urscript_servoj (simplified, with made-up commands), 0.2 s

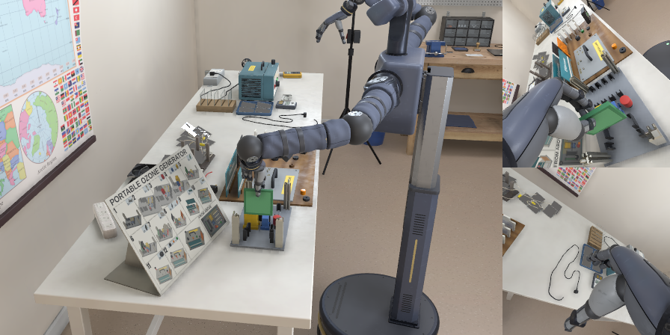R joints 41 123 -12 119 117 -69 19, 361 -410 441, 0 0 -100, 100 0 0, 96, tips 15 -12 123, 21 106 124, 4 106 125, -13 107 122, -28 104 102. L joints 73 86 -79 57 131 -96 -106, 382 605 174, 2 -5 -100, -22 97 -6, 3, tips 15 -38 124, 24 -56 125, 7 -56 125, -10 -43 56, -22 -42 51. Torso joints 820. Base. Camera -45 1949 909, 29 -86 -42, -95 -32 0
right: servoj([0.7083, 2.1536, -0.2079, 2.0687, 2.0501, -1.2023, 0.3263])
right: rq_move(0)
right: set_thumb([0.015, -0.012, 0.123])
right: set_index([0.021, 0.106, 0.124])
right: set_middle([0.004, 0.106, 0.125])
right: set_ring([-0.013, 0.107, 0.122])
right: set_little([-0.028, 0.104, 0.102])
left: servoj([1.2739, 1.5061, -1.3758, 1.0024, 2.2835, -1.6732, -1.8559])
left: rq_move(248)
left: set_thumb([0.015, -0.038, 0.124])
left: set_index([0.024, -0.056, 0.125])
left: set_middle([0.007, -0.056, 0.125])
left: set_ring([-0.010, -0.043, 0.056])
left: set_little([-0.022, -0.042, 0.051])
set_torso([0.820])
set_base([0.000, 0.000, 0.0000])

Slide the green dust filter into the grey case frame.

right: servoj([0.7087, 2.1529, -0.2097, 2.0681, 2.0492, -1.2022, 0.3251])
left: servoj([1.2732, 1.4433, -1.4453, 0.8413, 2.2798, -1.7295, -2.0132])
left: rq_move(255)
left: set_thumb([0.017, -0.057, 0.117])
left: set_index([0.022, -0.048, 0.122])
left: set_middle([0.005, -0.048, 0.121])
left: set_ring([-0.010, -0.044, 0.055])
set_base([0.000, 0.000, 0.0002])
